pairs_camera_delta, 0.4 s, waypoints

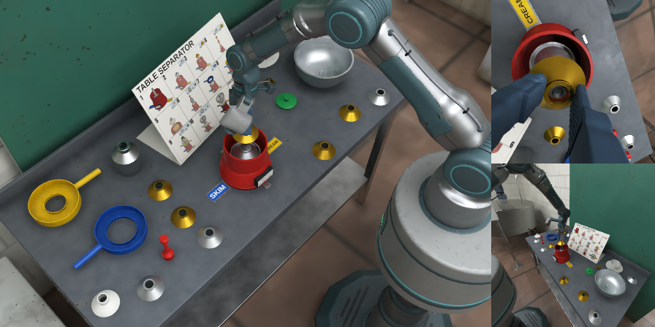R 1 -96 1552, 0 72 69, 3 69 -72, 32. Base. Camera 1442, 0 -57 -82

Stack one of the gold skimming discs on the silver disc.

position x=+0 y=+24 z=+35 rotation rx=+3.4 ry=-0.1 rz=+0.0 grip=-4 | base forward=+0 left=+0 turn_left=+0.0
